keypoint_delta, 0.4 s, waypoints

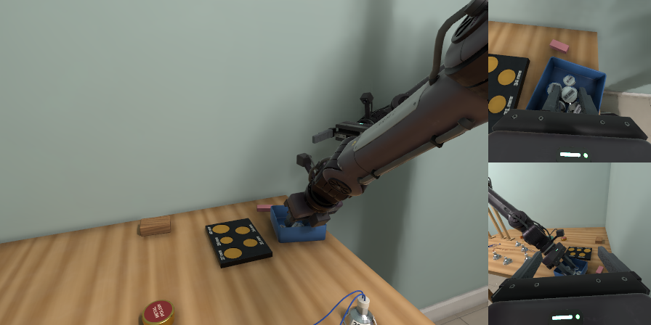R 228 200 726, -79 10 -60, -60 2 80, 110. L 125 370 635, -22 77 59, 94 0 34, 36. Camera 392, 0 33 95, 100 1 0

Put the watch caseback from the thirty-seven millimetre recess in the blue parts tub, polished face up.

R499500499 L499499500516501505488503495
